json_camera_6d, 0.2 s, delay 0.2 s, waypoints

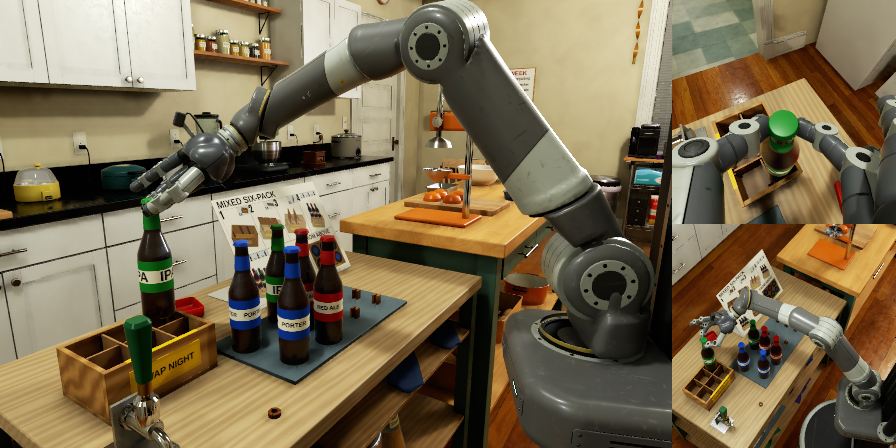R -339 -37 863, -73 66 -20, -43 -21 88, 19, tips 0 -24 175, 30 99 175, 0 19 178, -30 99 175. Base. Camera 475, -1 -97 -23
{"arm": {"position": [-0.339, -0.037, 0.863], "rotation": [-0.537, -0.725, -0.432, -0.430, -0.205, 0.879], "gripper": 0.019, "thumb": [0.000, -0.024, 0.175], "index": [0.030, 0.099, 0.175], "middle": [0.000, 0.019, 0.178], "ring": [-0.030, 0.099, 0.175]}, "base": [0.000, 0.000, 0.000]}

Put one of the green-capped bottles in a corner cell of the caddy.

{"arm": {"position": [-0.338, -0.014, 0.868], "rotation": [-0.535, -0.726, -0.433, -0.433, -0.205, 0.878], "gripper": 0.005, "thumb": [0.000, -0.002, 0.167], "index": [0.030, 0.099, 0.175], "middle": [0.000, -0.012, 0.162], "ring": [-0.030, 0.099, 0.175]}, "base": [0.000, 0.000, 0.000]}
